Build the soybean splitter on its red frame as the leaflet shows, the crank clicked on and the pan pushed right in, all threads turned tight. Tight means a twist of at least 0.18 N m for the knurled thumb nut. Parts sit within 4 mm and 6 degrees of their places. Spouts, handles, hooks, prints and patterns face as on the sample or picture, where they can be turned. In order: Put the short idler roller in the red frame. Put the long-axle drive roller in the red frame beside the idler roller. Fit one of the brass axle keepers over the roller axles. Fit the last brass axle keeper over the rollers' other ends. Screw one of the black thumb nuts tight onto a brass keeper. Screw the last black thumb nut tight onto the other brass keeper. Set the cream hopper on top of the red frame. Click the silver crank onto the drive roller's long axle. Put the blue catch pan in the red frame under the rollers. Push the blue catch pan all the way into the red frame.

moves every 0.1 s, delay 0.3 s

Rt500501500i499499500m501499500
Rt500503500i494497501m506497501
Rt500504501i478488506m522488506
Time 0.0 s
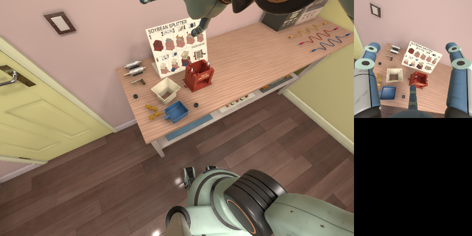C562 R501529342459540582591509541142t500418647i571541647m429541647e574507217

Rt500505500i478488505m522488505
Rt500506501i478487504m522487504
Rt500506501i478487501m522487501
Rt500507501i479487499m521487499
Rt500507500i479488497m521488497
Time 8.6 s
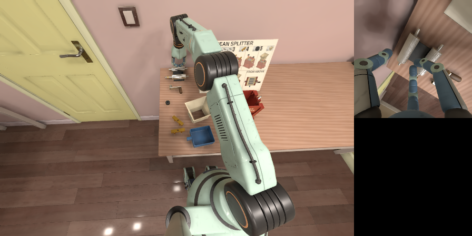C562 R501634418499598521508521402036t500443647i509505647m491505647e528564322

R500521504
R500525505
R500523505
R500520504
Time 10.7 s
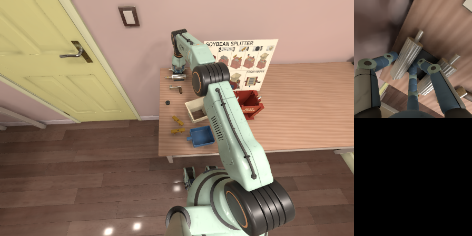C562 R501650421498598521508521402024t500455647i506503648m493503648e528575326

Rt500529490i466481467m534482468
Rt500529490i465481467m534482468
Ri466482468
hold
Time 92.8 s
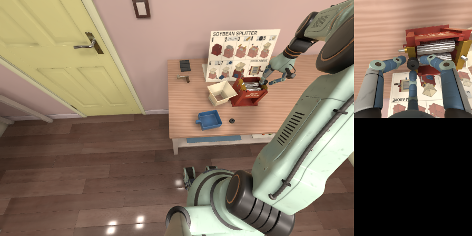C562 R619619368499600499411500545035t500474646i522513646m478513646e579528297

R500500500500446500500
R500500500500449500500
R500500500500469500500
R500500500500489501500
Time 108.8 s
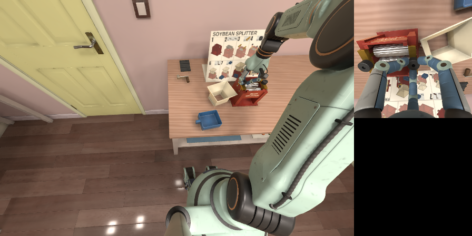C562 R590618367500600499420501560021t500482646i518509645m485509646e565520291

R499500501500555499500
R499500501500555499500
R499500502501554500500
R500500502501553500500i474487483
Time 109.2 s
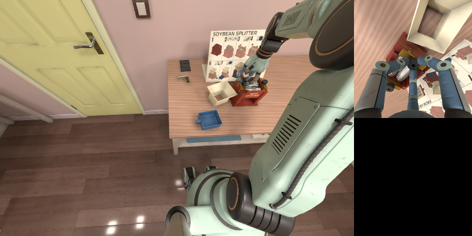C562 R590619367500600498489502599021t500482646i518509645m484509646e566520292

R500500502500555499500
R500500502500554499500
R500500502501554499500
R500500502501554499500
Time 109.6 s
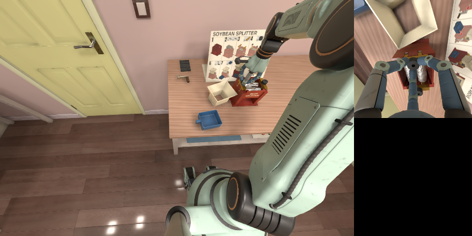C562 R590619366500600499565501576021t500482646i518509645m484509646e566520292

R501500502500554499500
R501500501500554500500
R501500501501554499500
R501500501500554499500
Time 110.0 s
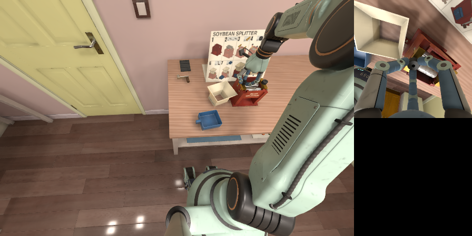C562 R590619367500600499600500503021t500482646i517509645m484509646e566520292

R501500501500554499500
R501500501500554499500
R501499500500553499500
R501499500500551499500
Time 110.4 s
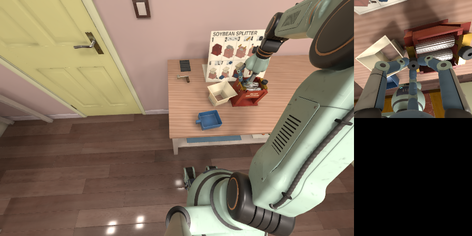C562 R590619367500600499571499429021t500482646i517509645m484509646e566520292

R501500500500531499500
R501500500500511500500
hold
hold
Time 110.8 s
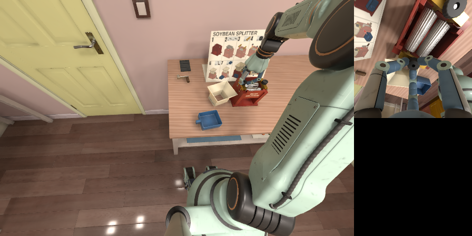C562 R590619367500600499499499400021t500482646i517509645m484509646e566520291

Rt500512494i486493493m514491492
R500500500500497500500t500499500i499500500m501500500
R500500500500493500500t500498500i502501500m498501500
R500501500500487500500t500496500i503502500m497502500
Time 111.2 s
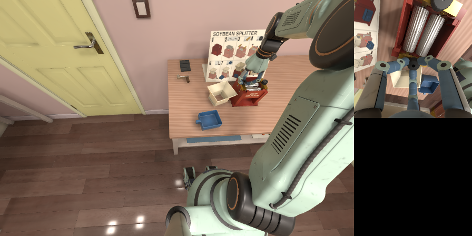C562 R590619367499600499489499401021t500482646i517510645m484509646e566520292

R500501500500471500500t500496500i503502500m497502500
R500501500500454500500
R500500500500448500500t500497500i500499500
R500500500500446500500t500498500i500500501m499501500
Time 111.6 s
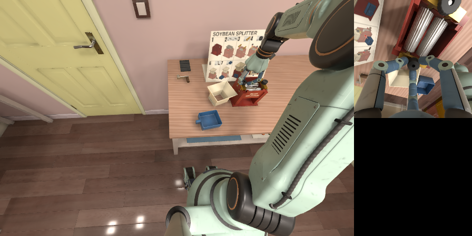C562 R590619367500600499505499400028t500479646i520511645m481510646e566520292

R500500500500445501500t500498500i500500501m498501500
R500500500500446501500i501501501
R501500500500446501500
R500500500500447500500
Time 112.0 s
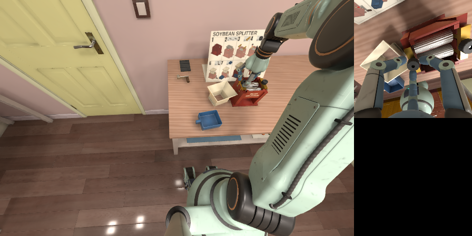C562 R590619367500600499575499433033t500475646i521512646m479512646e566520292

R500500500500447500500
R500500500500446501500
R500500500500446501500
R500500500500446500500
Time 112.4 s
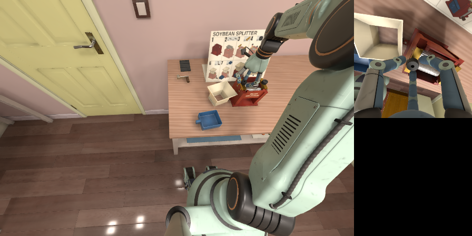C562 R590619367500600499600500510035t500474646i522512647m478513646e566520292

R500500500500445500500
R500500500500447501500
R500500500500447501500
R500500500500446500500
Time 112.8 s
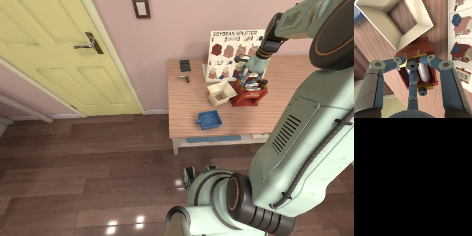C562 R590619367500600499560501580035t500474646i522512647m478513646e566520291

R500500500500446500500
R500500500500446500500
R500500500500446500500
R500500500499445500500
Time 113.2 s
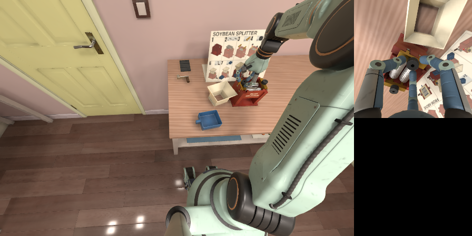C562 R590619367500600499483501599035t500474646i522512647m478513646e566520291

R500500500499446500500
R500500500500446501500
R500500500500446501500
R500500500500445501500
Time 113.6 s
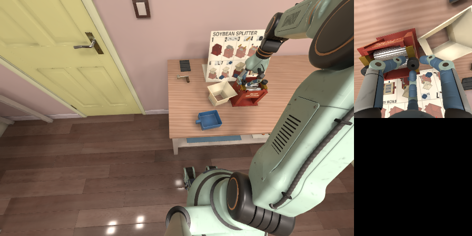C562 R590619367500600499416501554035t500474646i522512647m478513646e566521292

R500500500500446500500
R500500500500446500500
R500500500500447501500
R500500500500450501500
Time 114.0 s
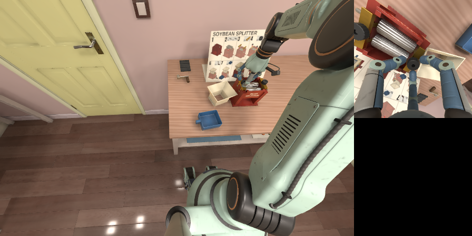C562 R590619367500600499403499475035t500474646i522512647m478513646e566521292

R500500500500469500500
R500500500500490500500
hold
hold
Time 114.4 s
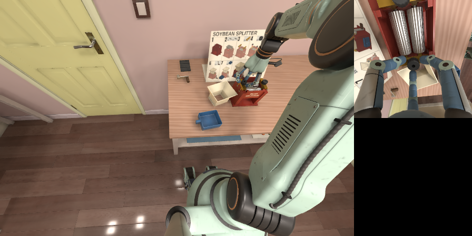C562 R590619367500600498446499416035t500474646i522512647m478513646e566521292

R500500500500501500500t500505500i496498500m504498500
R500499499500502500500
R500499499500504500500i496497500m504498500
R500499499500509500500t500505500i495497500m504498500
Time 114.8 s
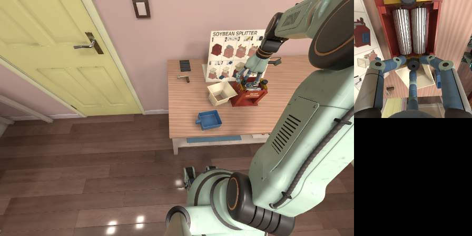C562 R590619367500600498449499414035t500474646i522512647m478513646e566521292

R500500500500527500500t500505500m504498500
R500500500500545499500t500501500i498499500m501499500
R499500500500552499500t500508496i488493493m511493494
R499500500500554499500t500517490i477487485m521487486
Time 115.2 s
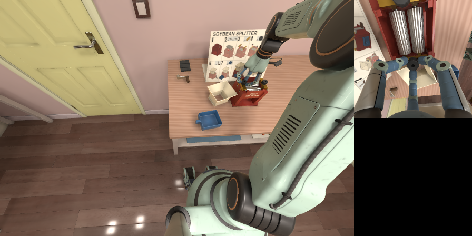C562 R590618366500600499438499421025t500480647i518510647m482511647e566520291

R500500500500554500500t500523487i470484479m527483481
R500500500500555500500i471485480m526484482
R500499500500554499500
R500499500500555499500
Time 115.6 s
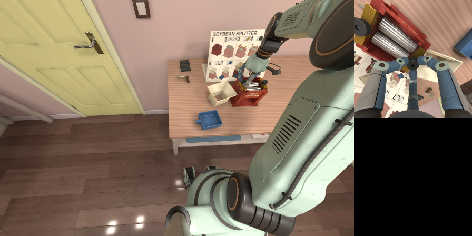C562 R590619366500600499401500488022t500481646i517508646m484510646e565520291

R500499500500554500500
R500499500500554500500
R500499500500554499500
R500499500500554499500
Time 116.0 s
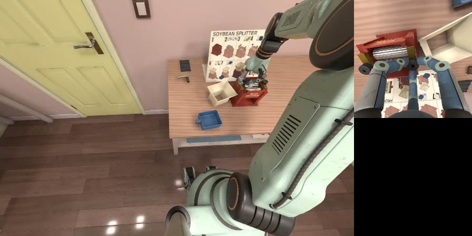C562 R590619366500600499424501565021t500482646i516508646m484510645e566520291

R500499500500555499500
R500499500500554499500
R500499500500554500500
R500499500500554500500
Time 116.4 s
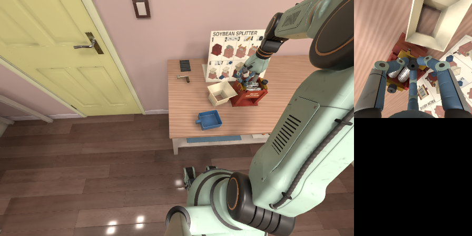C562 R590619366500600499497501600021t500482646i516508646m484510645e566520291

R500499500500555499500
R500499500500554499500
R500499500500554499500
R500499500500554499500
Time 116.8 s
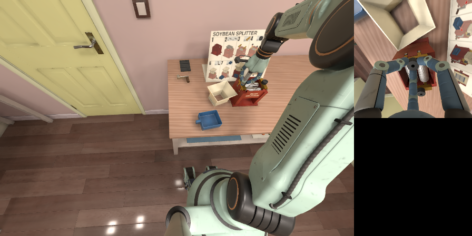C562 R590619366500600498571501570021t500482646i516508646m484510645e566521292

R500499499500554499500
R500499499500555499500
R500499500500555500500
R500499500500554500500i472486481m525483483
